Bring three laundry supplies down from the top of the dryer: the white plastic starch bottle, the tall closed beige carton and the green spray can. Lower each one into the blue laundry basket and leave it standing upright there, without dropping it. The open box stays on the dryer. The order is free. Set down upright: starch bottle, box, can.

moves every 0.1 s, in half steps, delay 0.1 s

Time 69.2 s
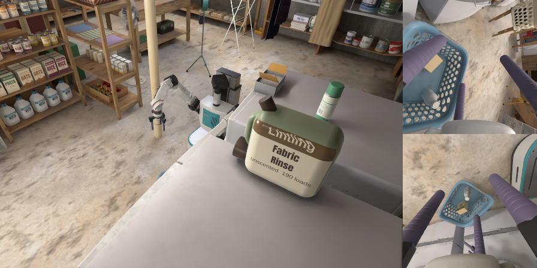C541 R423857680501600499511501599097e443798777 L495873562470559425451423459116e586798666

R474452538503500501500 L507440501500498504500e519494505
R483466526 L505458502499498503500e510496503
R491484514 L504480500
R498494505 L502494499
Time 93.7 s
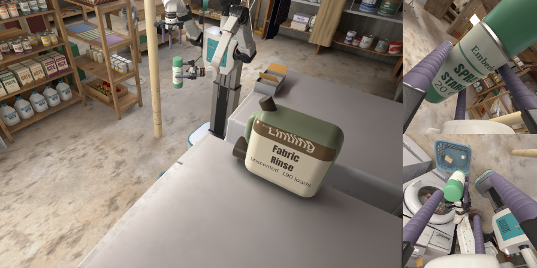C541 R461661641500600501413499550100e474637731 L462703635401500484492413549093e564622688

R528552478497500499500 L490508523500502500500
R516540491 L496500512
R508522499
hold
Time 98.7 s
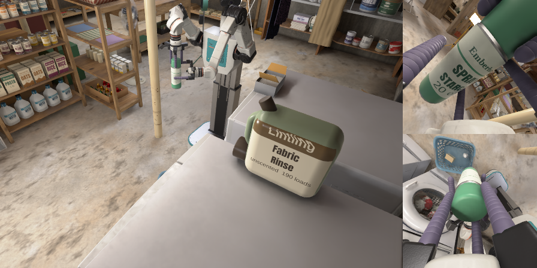C541 R466689636500600500413500550061e465638734 L460705638401500483492413549116e561623689

R494494502 L554498506
R481494501 L568496497502496499500
R473500498500502500500 L572496476504488494500e538484504
R473508496500504500500 L569496447506478489500e531482518
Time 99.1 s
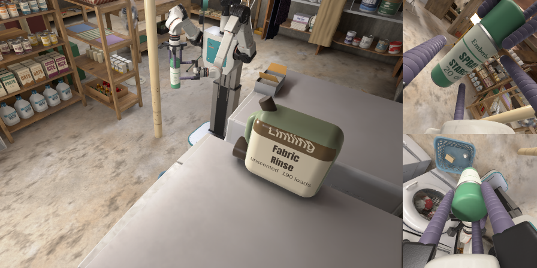C541 R464689635500600500413500550061e465639734 L471705638402501482490413549116e567620690

R485522489498510501500 L566496428507472486500
R502546484498518501500 L566494422509470484500
R520568479500524500500 L567494419509468484500
R527580472500528500500 L569492421509468484500
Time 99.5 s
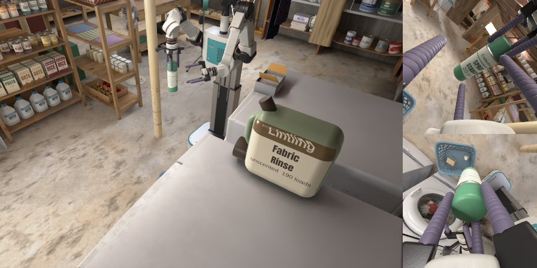C541 R460696632500600499418500557061e463642731 L486705624407512464473412540116e573616696

R529588469500530500500 L569492421509468484500
R532592472500532500500 L569494421509468484500
R533592476500532500500e513544462 L569494421509468484500e495498515
R532592478500530500500e515544462 L570492422509468484500e497500508
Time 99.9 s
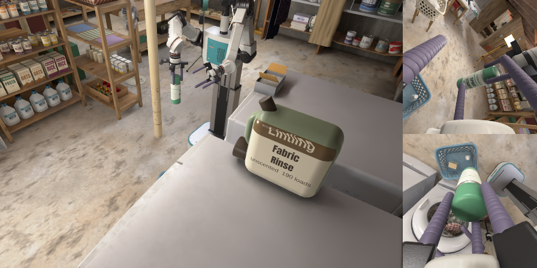C541 R467716625500600500433500574061e463650724 L501704605420525445455414526116e574614703

R536592483500528500500e512546465 L568492428509468486500e491500506
R540592488500526500500e511546468 L562494434507470486500
R539592491500526500500e513548467 L550494448506476487500
R540592493499526498500e513548469 L533494465505484491500
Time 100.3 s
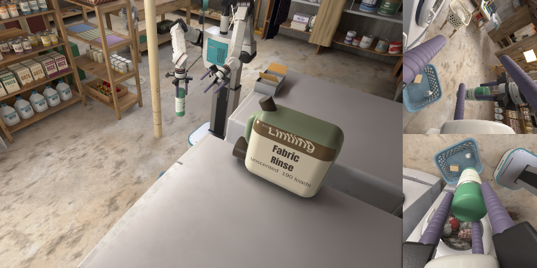C541 R475738620500600500450500587061e465659718 L516703589438537431443419508116e574613705

R542592496499524498500 L520496481502490495500
R542592498500524500500 L509496494
R540586497500524500500 L501496502499498498500
R537578496500522500500
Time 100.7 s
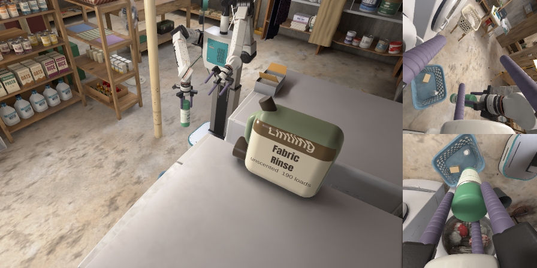C541 R484759617500600500468500595061e468668712 L521703583445541428439421502116e574614704

R532562498500518500500
R522542502500512500500
R512522502500506500500
hold
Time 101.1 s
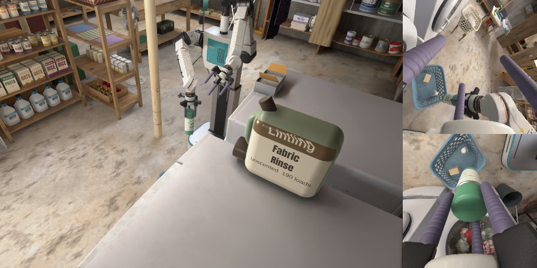C541 R490775616500600500482500598061e472677708 L521703583445542427438421501116e574614705

hold
hold
hold
hold
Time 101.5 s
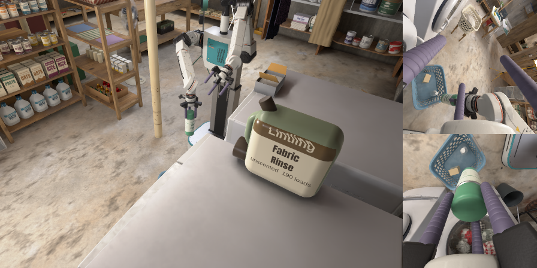C541 R491776616500600500482500598061e472678707 L521703583445542427438421501116e574614705

R499492503
R499490503
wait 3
R500496504
R500500504 L500502504
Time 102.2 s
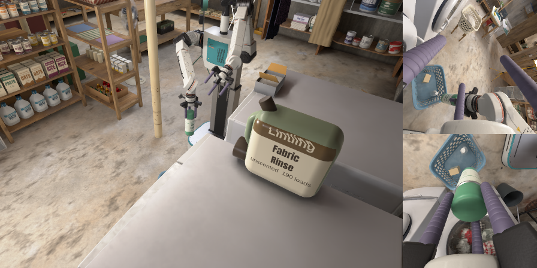C541 R491776616500600500482500598061e472678707 L521703583445542427438421501116e574614705

R500506504e506516498 L500510504e494516491
R500514504e506524498 L500518504e498526494
R500520504e504534499 L500522504e500532494
R500526504e501538497 L500528504e499534492
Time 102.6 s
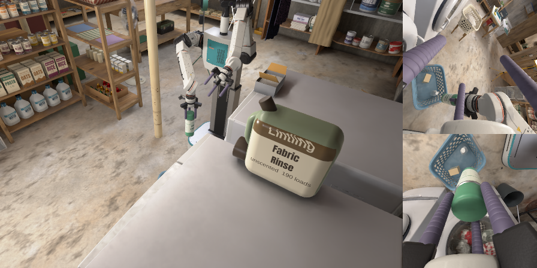C541 R491779616500600500482500598061e473681707 L521706583445542427438421501116e573616705

R500534504e501544497 L500536504e496540491
R500540504e503550497 L500542504e492544490
R499544503e503554497 L500546504e487546490
R499540503e501550497 L500544504e491544488
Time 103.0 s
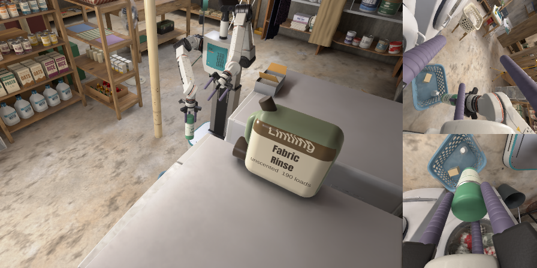C541 R491787616500600500482500598061e473689707 L521714583445542427438421501116e573625704

R500534504e501546497 L500538504e496542491
R500532504e501546497 L500536504e494542491
R501530504e504544499 L500534504e497542493
R500532504e504544499 L500534504e497542493
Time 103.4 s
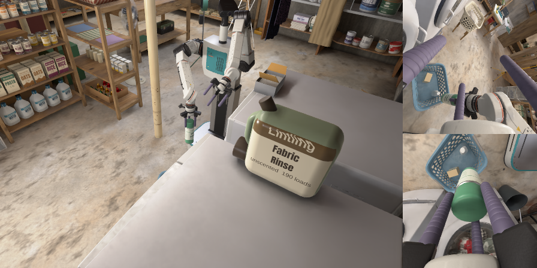C541 R491797616500600500482500598061e472698707 L521724583445542427438421501116e572634704

R500534504e501546497 L500536504e497542493
R500534504e501546497 L500536504e497542493
R500534504e503546497 L500538504e496542491
R500532504e503546497 L500536504e497542493
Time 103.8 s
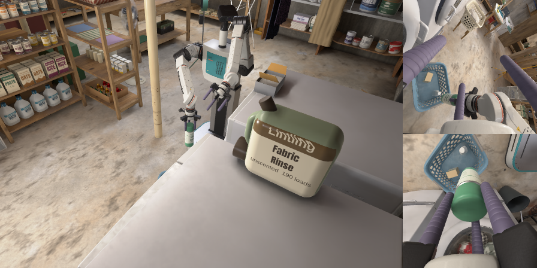C541 R491806616500600500482500598061e472707707 L521733583445542427438421501116e572642704

R501532502e504546499 L500534504e500542494
R501534502e503548497 L500536504e497544493
R500534504e501546497 L501538504e496544491
R500532504e502544499 L501536502e497542493
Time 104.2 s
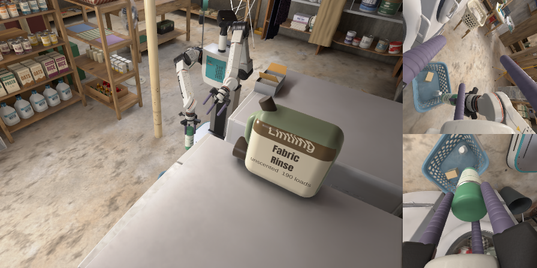C541 R491815616500600500482500598061e473716707 L521741583445542427438421501116e572651704

R499534503e501546497 L499538503e496544491
R500536504e503548497 L500538504e497544493
R500534504e502546499 L500536504e500544494
R499534503e501548497 L500538504e497544493
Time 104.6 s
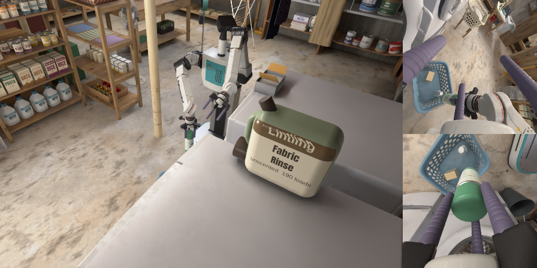C541 R491824616500600500482500598061e472725707 L521751583445542427438421501116e572661704

R499534503e503546497 L500536504e497542493
R501534504e503544497 L500536504e497542493
R501534504e501546497 L499538503e494542491
R500532504e501546497 L499536503e497542493
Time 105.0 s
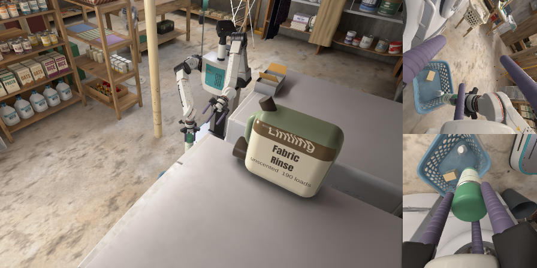C541 R491833616500600500482500598061e473734707 L521760583445542427438421501116e572669704

R499534503e501546497 L501536504e497542493
R499532503e504544499 L501534504e498542494
R501536504e503546497 L500538504e497544493
R501536504e501548497 L500538504e497544493
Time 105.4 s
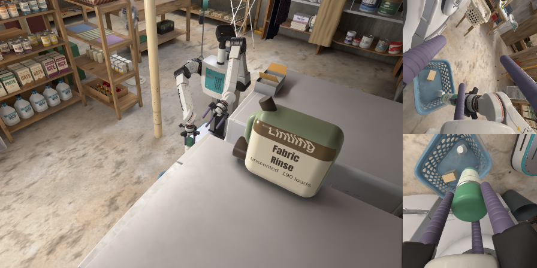C541 R491841616500600500482500598061e473743707 L521768583445542427438421501116e572678704

R499534503e501546497 L499538503e497542493
R499532503e502544499 L499536503e497542493
R499534503e502544499 L500536504e497542493
R499534503e502544499 L501536504e497542493
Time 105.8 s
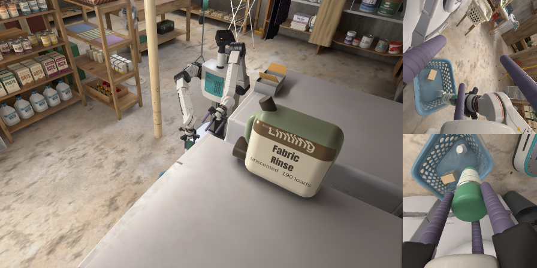C541 R491851616500600500482500598061e472752707 L521778583445542427438421501116e572687704

R501532502e502544499 L501536502e497542493
R501532504e502544499 L499536503e497542493
R500534504e502544499 L500536504e498542494
R499530503e502542499 L500532504e502542495
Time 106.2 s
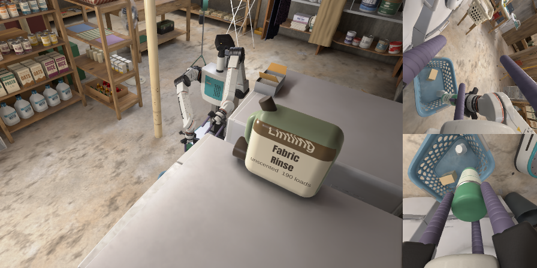C541 R491859616500600500482500598061e473761707 L521786583445542427438421501116e572696704

R499522503e502540499 L499526503e507540497
R501516502e502532499 L499518503e505532496
R501510502e502522499 L501512504e500520496
R500502504 L501506504e497510493
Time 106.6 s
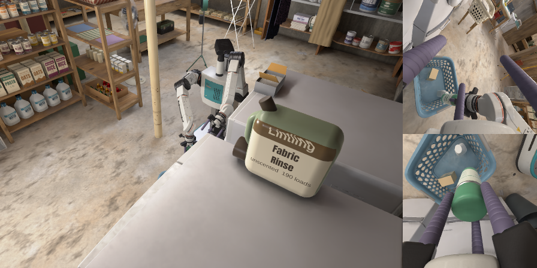C541 R491866616500600500482500598061e473769707 L521793583445542427438421501116e573704705

R500498504
hold
hold
R499496503
R499500503 L499502503
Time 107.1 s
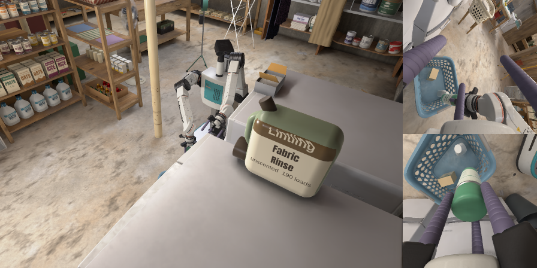C541 R491867616500600500482500598061e473769707 L521794583445542427438421501116e573705705

R499508503e501520497 L499510503e497516493
R501516502e502528499 L499518503e500526494
R501522502e502532499 L500524504e500532496
R501524502e502536499 L501528504e498534494
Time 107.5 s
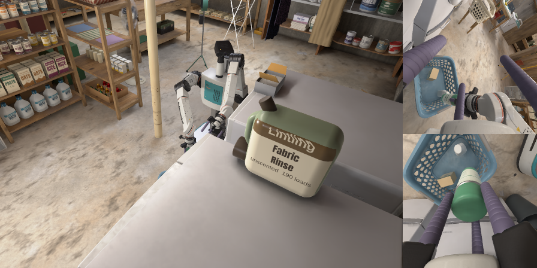C541 R491870616500600500482500598061e473773707 L521797583445542427438421501116e573708704

R499532503e501542497 L501536504e495540493
R499540503e501548497 L499542503e492544490
R499546503e501552497 L499548503e487546490
R501542502e501548497 L499544503e490546491
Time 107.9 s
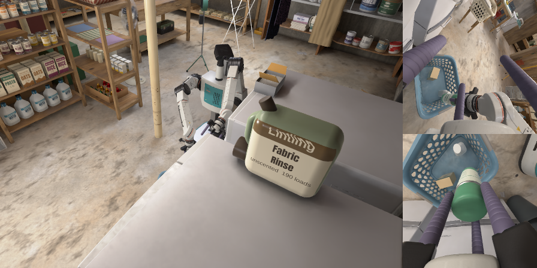C541 R491879616500600500482500598061e473781707 L521805583445542427438421501116e573716704

R501536502e501546497 L499540503e494544491
R501532504e502544499 L500536504e497542493
R499534503e502544499 L501536504e498542494
R499534503e502544499 L501538502e497542493
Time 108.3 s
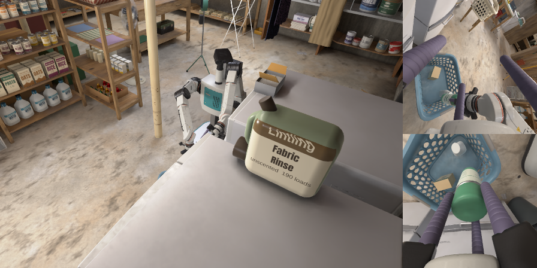C541 R491889616500600500482500598061e473790707 L521815583445542427438421501116e572725704

R499532503e502544499 L499536503e498542494
R501534502e502544499 L499536503e498542494
R501532502e502544499 L499534503e498542494
R501534502e501546497 L501538502e497542493
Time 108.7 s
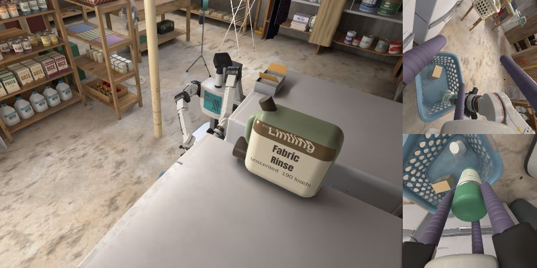C541 R491897616500600500482500598061e473799707 L521824583445542427438421501116e572734704

R499534503e501544497 L501538504e498542494
R499534503e502544499 L500536504e498542494
R499532503e502542499 L499534503e499542496
R501534502e502546499 L499538503e497544493
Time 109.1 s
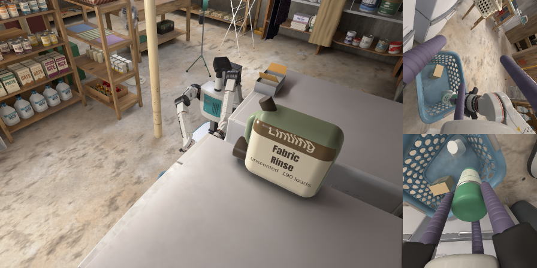C541 R491906616500600500482500598061e473808707 L521833583445542427438421501116e572743704

R501536502e501546497 L501538502e498542494
R499534503e502544499 L501536502e498542494
R499534503e501544497 L499538503e498542494
R501534502e501546497 L499538503e498542494
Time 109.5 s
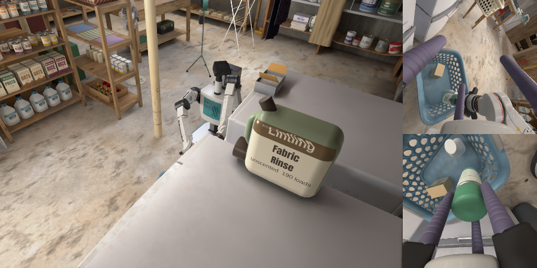C541 R491915616500600500482500598061e473817707 L521842583445542427438421501116e572752704

R501538502e501546497 L501540502e495544493
R501536502e502546499 L501538502e498542494
R499534503e501546497 L499538503e498542494
R498532501e502544499 L499536503e499542496
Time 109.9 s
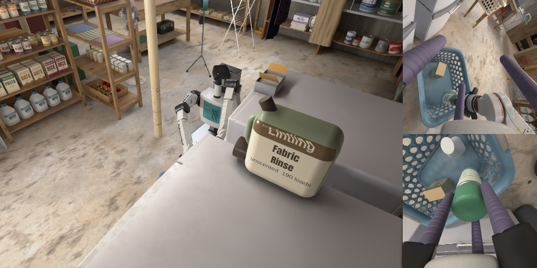C541 R491925616500600500482500598061e473826707 L521852583445542427438421501116e572762704

R500534500e502544499 L499536503e499542496
R501536502e502544499 L501538502e498542494
R501536502e500544500 L501538502e498542494
R499534503e500544500 L501536502e498542494
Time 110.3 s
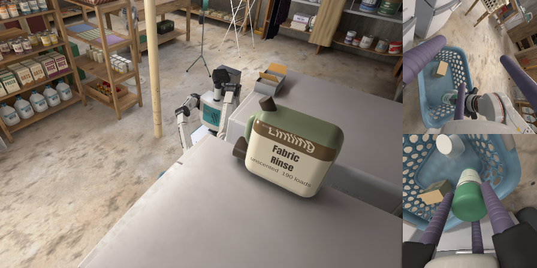C541 R491934616500600500482500598061e473836707 L521861583445542427438421501116e572771704

R499534503e500544500 L499538503e496542495
R501532502e502544499 L499536503e499542496
R500534500e502546499 L499538503e499542496
R500536500e502546499 L501538502e498542494
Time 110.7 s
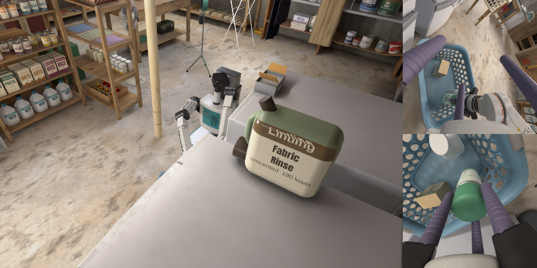C541 R491943616500600500482500598061e473845707 L521870583445542427438421501116e572780704

R501536502e502544499 L501538502e498542494
R501534502e502542499 L501538502e498542494
R499532503e500542500 L501534502e499542496
R498528501e500540500 L499530503e504540499
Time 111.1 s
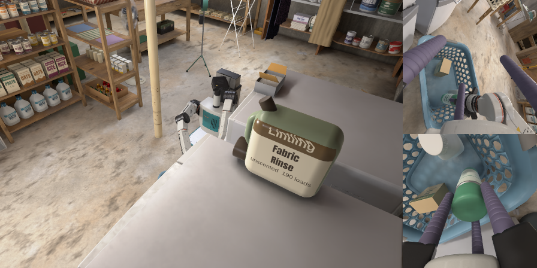C541 R491952616500600500482500598061e473854707 L521879583445542427438421501116e572789704

R500520500e500536500 L499524503e509536501
R501512502e502526499 L501516502e504528499
R501506502 L501508502e499516496
L501502502e498506494
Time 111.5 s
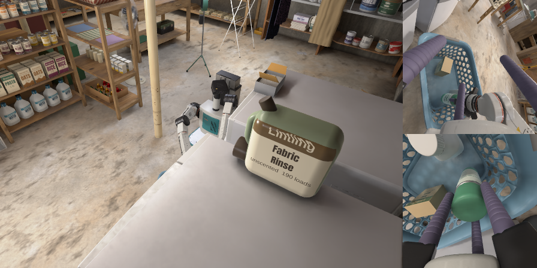C541 R491958616500600500482500598061e473861707 L521885583445542427438421501116e573796704

R501498502
hold
hold
hold
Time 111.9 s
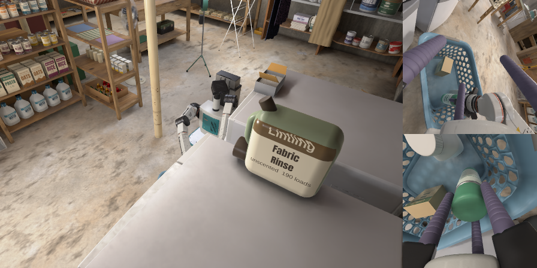C541 R491959616500600500482500598061e473861707 L521886583445542427438421501116e573797704

R498516501 L499498503
R498538501
R500558500
R498566501
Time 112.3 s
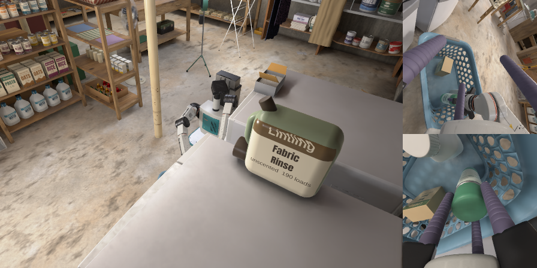C541 R491965616500600500482500598061e473864706 L521886583445542427438421501116e573797704

R499566503
R500558500
R500542500
R500528500
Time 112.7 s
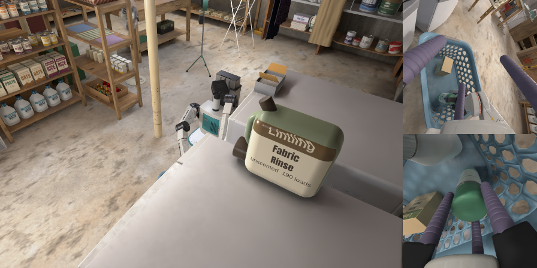C541 R491980616500600500482500598061e473875704 L521886583445542427438421501116e573797704

R498518501
R501516502
R500512500
R501512502
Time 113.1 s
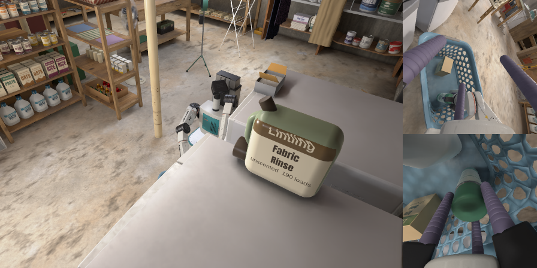C541 R490985616500600500482500598061e474880704 L521886583445542427438421501116e573797704

R499506503
hold
hold
R501500502500500500527
R501498502
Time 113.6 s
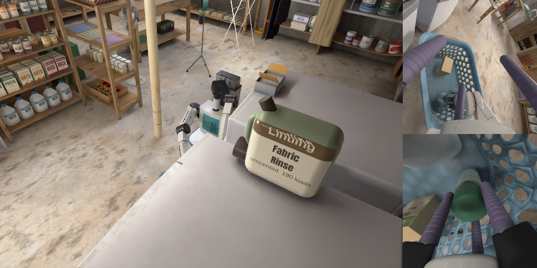C541 R490986616500600500482500598061e474881703 L521886583445542427438421501116e573797704

hold
hold
R498496501
R498492501
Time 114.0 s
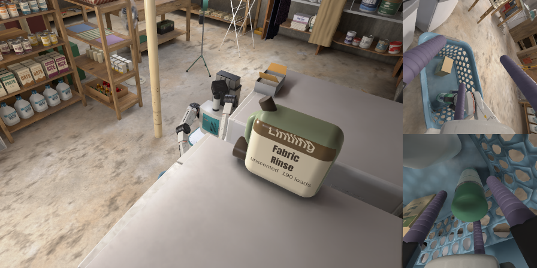C541 R490986616500600500482500598088e474881704 L521886583445542427438421501116e573797704

R501474502
R501454502
R499438503
R499430503e500452506
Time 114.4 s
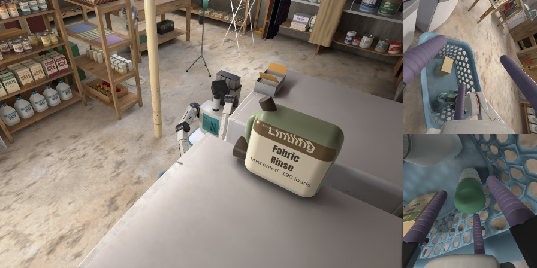C541 R490979616500600500482500598088e473877704 L521886583445541427438421501116e573797704

R500418500
R501406502
R497398508
R493398516500500500507
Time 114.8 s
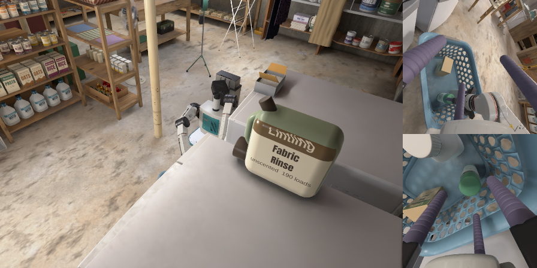C541 R490961616500600500482500598088e473864706 L521886583445542427438421501116e573797704

R484402535
R476410553502500499513
R470418564
R466426572502500499507
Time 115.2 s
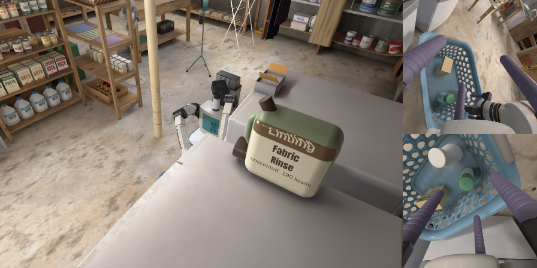C541 R486940625500600499482501598101e467847714 L521886583445541427438421501116e573797704

R465428574e463430564
R464430572502500499506
R467436567
R471444561
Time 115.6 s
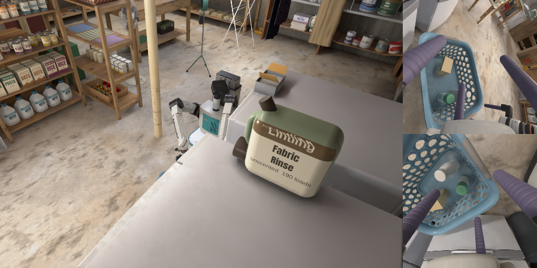C541 R479924640500600499482501598114e458831730 L521886583445541427438421501116e573797704

R478456548
R485470532
R491486516
hold
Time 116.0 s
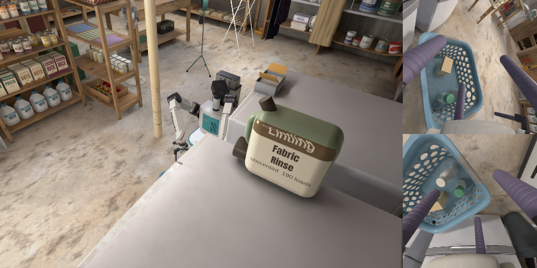C541 R474916649500600500482500598114e453823740 L521886583445541427438421501116e573797704

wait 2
R501498502
hold
R500500500
R501502497
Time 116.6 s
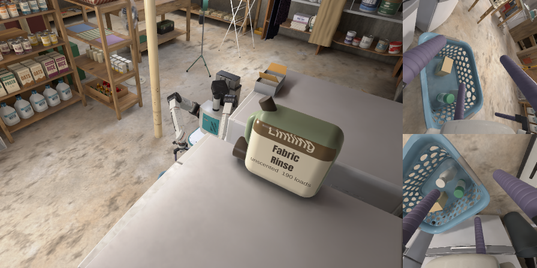C541 R474916649500600500482500598114e453823741 L521886583445542427438421501116e573797704

hold
hold
hold
hold
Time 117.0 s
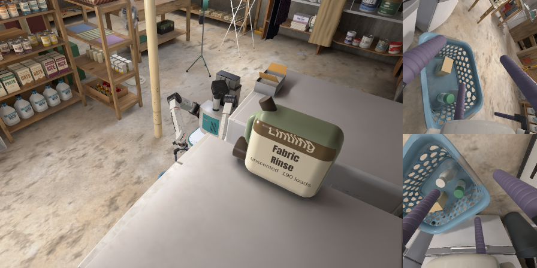C541 R474917649500600500482500598114e453824740 L521886583445542427438421501116e573797704

hold
hold
hold
hold
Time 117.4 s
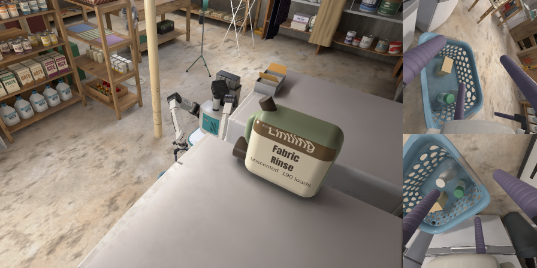C541 R474917649500600500482500598114e453824740 L521886583445542427438421501116e573797704

hold
